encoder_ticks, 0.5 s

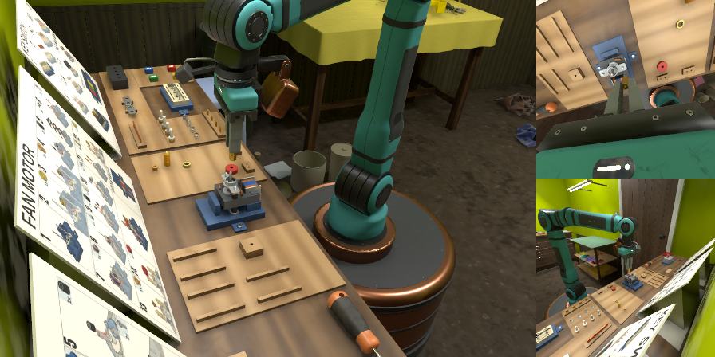R joints -12 -6 103 0 83 -153, 586 110 134, 0 -1 -100, -26 -97 1, 11. Camera 964 728 565, -49 -66 -57, -82 56 7
1912,1981,3217,2043,2992,307,11

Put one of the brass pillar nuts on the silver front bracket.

1869,2015,3205,2049,2968,278,0
